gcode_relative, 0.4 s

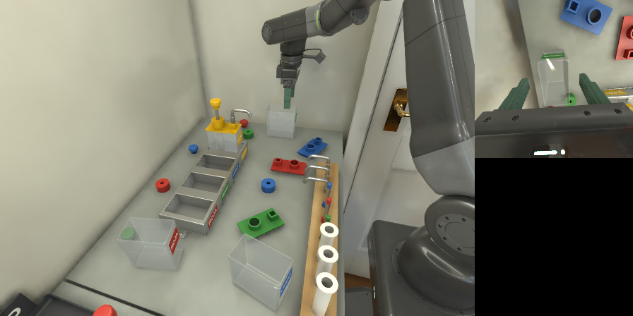R 451 -435 146, 0 0 -100, -1 100 0, 82. Base. Camera 342 376 516, 29 -74 -61, -95 -32 -7

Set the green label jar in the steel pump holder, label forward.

G91 G1 X6.3 Y0.3 Z-8.2 A0.1 B0.1 C0.5 S82.0
